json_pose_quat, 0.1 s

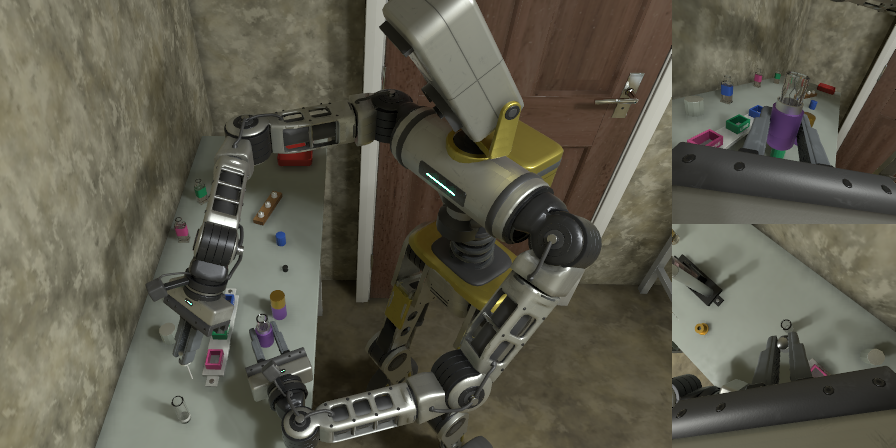R 620 -60 175, 52 15 -84, 28 -96 0, 12. L 470 -65 99, -22 -98 0, -98 22 1, 30. Base. Camera 688 492 969, -41 -58 -71, -82 58 -1
{"right": {"position": [0.620, -0.060, 0.175], "rotation": [0.041, -0.950, -0.135, -0.277], "gripper": 0.012}, "left": {"position": [0.470, -0.065, 0.099], "rotation": [0.553, 0.443, -0.551, 0.440], "gripper": 0.030}, "base": [0.000, 0.000, 0.000]}

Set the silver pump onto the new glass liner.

{"right": {"position": [0.625, -0.058, 0.174], "rotation": [0.040, -0.951, -0.133, -0.277], "gripper": 0.009}, "left": {"gripper": 0.000}}
